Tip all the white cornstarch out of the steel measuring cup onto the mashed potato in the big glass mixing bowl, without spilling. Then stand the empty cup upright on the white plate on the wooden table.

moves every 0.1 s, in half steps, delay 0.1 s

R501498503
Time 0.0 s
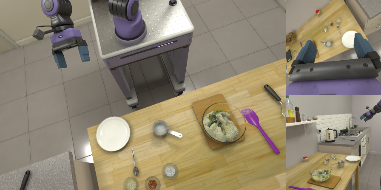C566 R422632346516555418404527499094e460551463

R506502502
R511510500504500502500
R523524497508500501500
R537538496514500502500
R553554494520498504500
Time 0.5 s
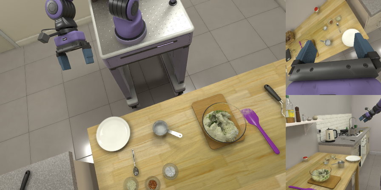C566 R425636346516558420403526500094e460551462

R565570491526498505500
R572580490528498506500
R572582490527498507500
R572582490525496507500
R573584488525496507500
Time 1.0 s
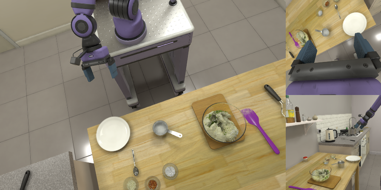C566 R443657342513577437402520504094e456551451

R571584487522496505500
R569582486517496505500
R567584487515496506500
R565584487512496507500
R564584484508496506500
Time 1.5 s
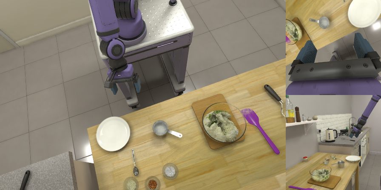C566 R461680338510587452401513504094e452554427

R564586484504498506500e495538391
R559590484502498505500e489548384
R558590482498496506500e490558382
R554590480495496507500e491568380
R553590479493498506500e496576383
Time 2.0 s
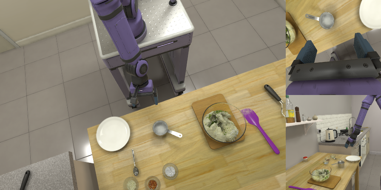C566 R479708331505588454400506500094e451569389

R546590479491498507500e503584388
R543594477489498506500e508594390
R533588479487498505500e511594404
R525574483488498503500
R516552487490500502500
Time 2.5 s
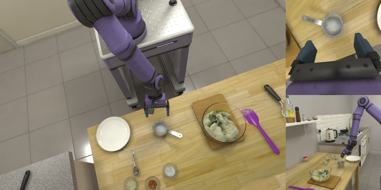C566 R489730325502584446400501498094e453589366

R510534491493500501500
R503516497
hold
hold
R501498503
hold
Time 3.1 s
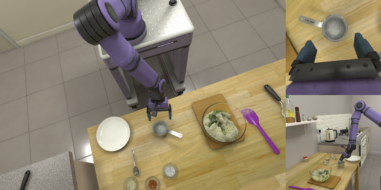C566 R491737323502582443400500498094e454599358

hold
R501496503
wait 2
R499500502
R498506499
R498518495
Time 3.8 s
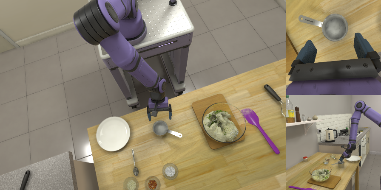C566 R491737323502582443400500498094e454599358

R497538488499500502500
R493552482
R494554478
R497548477
R500538480498500499500
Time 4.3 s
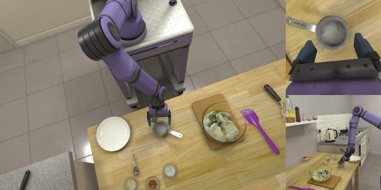C566 R490749318501582443400499498094e453610351

R501532483
R500526485
R500518489
R501508494
hold
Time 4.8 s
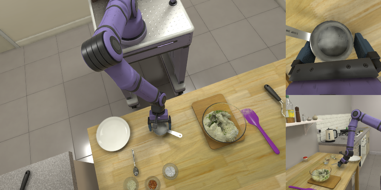C566 R490756314501582442400500498094e452619347

hold
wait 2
R501496503500500500460
R501498503500500500460
R501498503500500500460
R499498502500500500490
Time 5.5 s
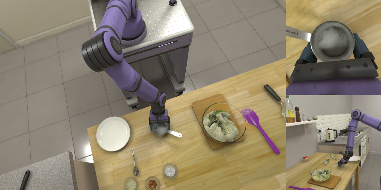C566 R490756314501582442400500498082e453619346

R500498500500500500490
R500498500500500500490
hold
hold
R501498503
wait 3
R499490502
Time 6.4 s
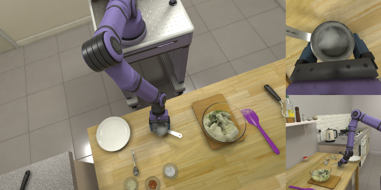C566 R490756314501582442400500498082e453619346

R501478503
R506464502
R512452503
R525438502e530444531
R540428502
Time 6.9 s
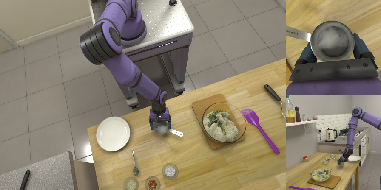C566 R493747314501582442400500498082e456609351

R559428506500502500500
R573436508
R586448509
R594456508500502500500
R594468508
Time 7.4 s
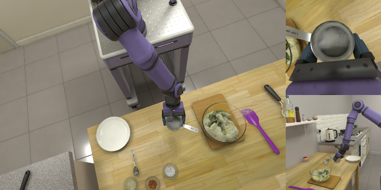C566 R510732315500582442400500499082e468598360

R601472509
R600480511501502498500
R600484511504502495500
R602488512509502489500
R602488512512500483500
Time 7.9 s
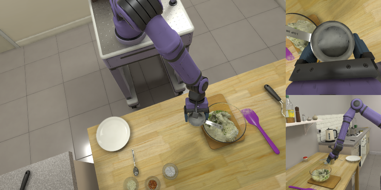C566 R537727317501583444400502501082e486596365

R602490512512500481500
R606492513515502480500
R604496512515502480500
R597498512512500481500
R581500509509500489500
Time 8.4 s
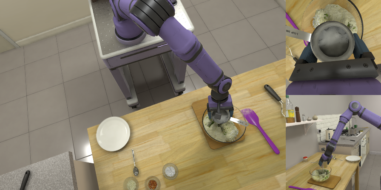C566 R566726320515588456402519504082e494602364

R565500506505500493500
R548498505
R527498503501500498500
R510498502
hold
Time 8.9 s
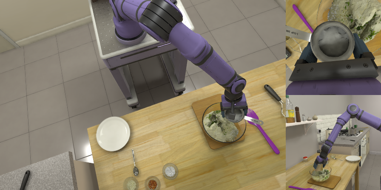C566 R579726321519589459403523504082e500608363

hold
hold
hold
hold
R497496501
hold
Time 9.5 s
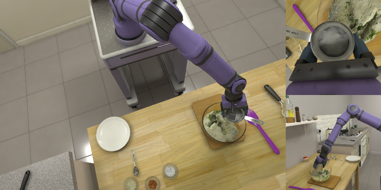C566 R579726321519589459403523504082e500608363

hold
hold
R499496502502502494500
R501494503507502490500
R503492503513502484500
R507490503519502476500
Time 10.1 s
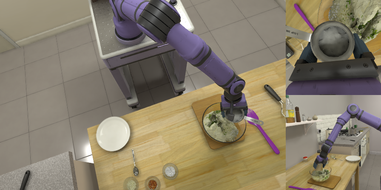C566 R579726321524590462404528506082e498608362

R508490501519504471500
R511490500520506469500
R511490500522510470500
R510492498522512470500
R510492498519512471500
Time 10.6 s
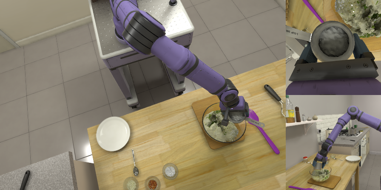C566 R583725321547586479417551521082e485613354

R511492496517512470500
R510494498515512470500
R510496498516512468500
R509494500516512468500
R504492495515512470500
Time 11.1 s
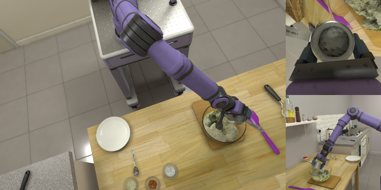C566 R585724320566574485435566538082e485613354

R505490493514512469500
R501496494514514469500
R502494496514512469500
R498490495512512468500
R496488494511512470500
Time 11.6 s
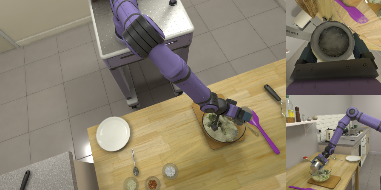C566 R586722318583554485462575554082e486614354

R497488497510510472500
R495486496507510473500
R493484497507510473500
R493480497507508475500
R493478497506508476500
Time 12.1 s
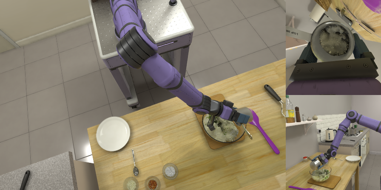C566 R585719317593530479490577563082e479622348

R490478498506510476500
R490476498505510474500
R488476497504508476500
R490474498504508476500
R488474497504510476500
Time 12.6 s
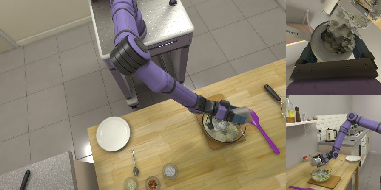C566 R582713316596510472512573567082e472627345

R489476500504510476500
R489476500502508475500
R487476499503508473500
R489476500503508473500
R487476499502508475500
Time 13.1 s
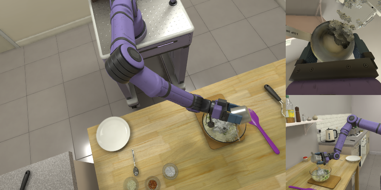C566 R580708315593490465532566568082e468632342

R487478501500506474500
R487480501501504472500e489534491
R488480502501504472500
R488480502500502474500
R491486500500502480500
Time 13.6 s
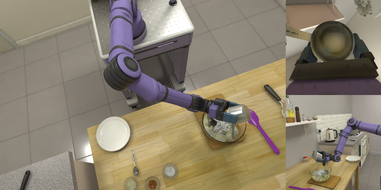C566 R577702315586468461550554567082e464641339

R493490501499500487500
R497494503501500494500
hold
hold
hold
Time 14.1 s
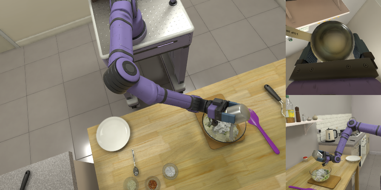C566 R575701315583461460555550567082e462645338

hold
hold
R501498503
hold
hold
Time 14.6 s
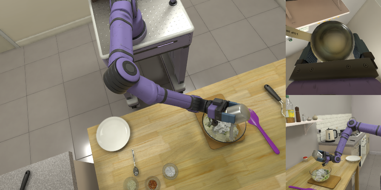C566 R576701315583462460555550567082e462645338

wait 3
R501498503498500504500
R503498503495498511500
R505500504491496520500
R507504505490496528500
R508504508487496534500
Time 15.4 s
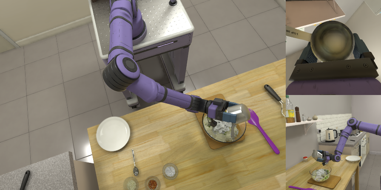C566 R576702315589471464546560565082e463639340

R506506507487496536500
R500506504487496536500
R493506506487496536500
R482506505487494536500e512436527
R470508504487494536500
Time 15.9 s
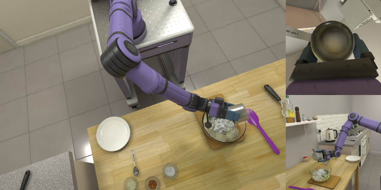C566 R576704316595495469523578558082e466626344

R455508504487496536500
R443508501487496534500
R428508501487496536500
R417508501485496535500
R405508502485496535500
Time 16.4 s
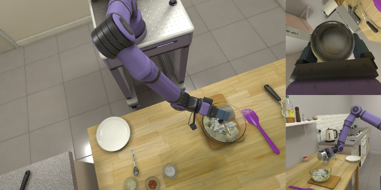C566 R560706316593523471493588548082e464609352

R395510500487494534500
R393510499488496532500
R387510499488496532500
R389508500489496530500
R390510498489496530500
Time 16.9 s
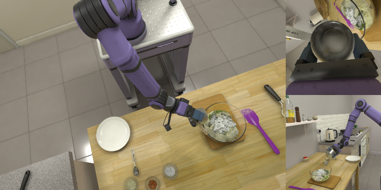C566 R531709316583547471465586537082e455595361

R388512497486496531500
R389512500487496529500
R390512498489496530500
R388514497489496530500
R392516499489496530500
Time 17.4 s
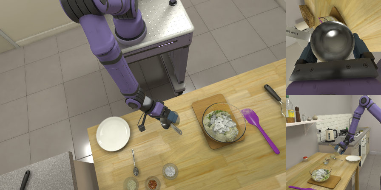C566 R497713315567566467438575525082e446586370

R390518498489498530500
R388520497489498530500
R390522498487496529500
R390524498486496531500
R388528497488496532500
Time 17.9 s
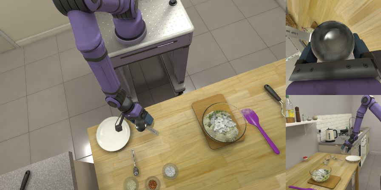C566 R470719314550577461421559516082e442584372

R392532497489496530500
R392536497489498530500
R399544497489498530500
R401552496488496532500
R412560497486496533500
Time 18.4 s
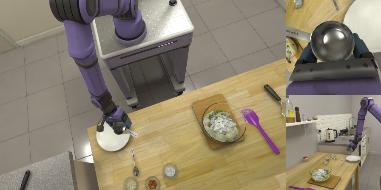C566 R438731312526585453406532507082e441591366

R426564499485498535500
R444566498487498536500
R460562498487496534500
R474556500489496526500
R485546500492498518500
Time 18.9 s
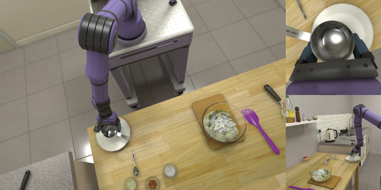C566 R423748311503583444400505501082e456610351

R495534502495500511500
R501522503
R501512503
hold
hold
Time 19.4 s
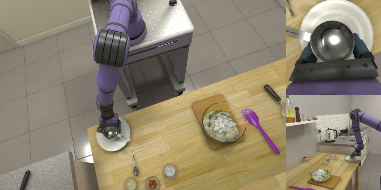C566 R422754311499582442400500501082e460617347

hold
R502500501
R502504501
R501508503
R501498503
hold
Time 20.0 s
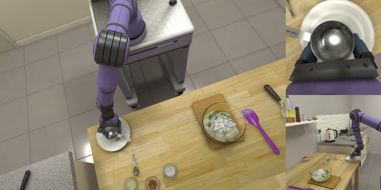C566 R423754311499581442400500501082e461618347

R500498500
hold
hold
hold
R499498502500500500513
hold
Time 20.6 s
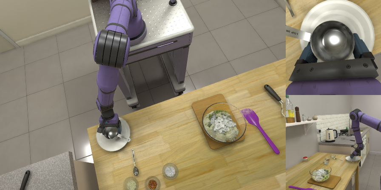C566 R422754311499582442400500501082e461618347

hold
hold
R501496503
R500488509
R500478515
R500462524
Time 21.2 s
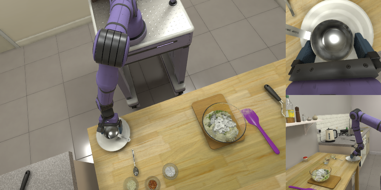C566 R422753312499582442400500501094e460617348

R501446533
R500426539
R502416540
R502416536
R500430524
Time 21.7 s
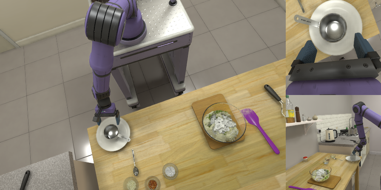C566 R423735321499581442400500502094e460601357

R500452515
R500468509
R500484504
hold
hold
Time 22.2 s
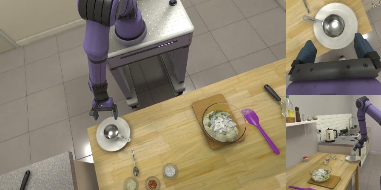C566 R422726324499582442400500502094e459589366

hold
hold
hold
hold
hold
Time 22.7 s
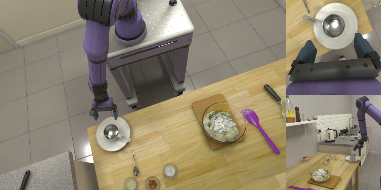C566 R422726324499582442400500502094e459589366

hold
hold
hold
hold
hold
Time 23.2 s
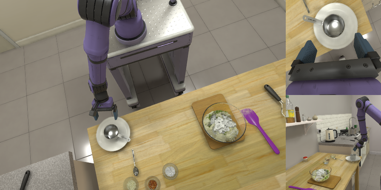C566 R422726324499582442400500502094e459589366

done
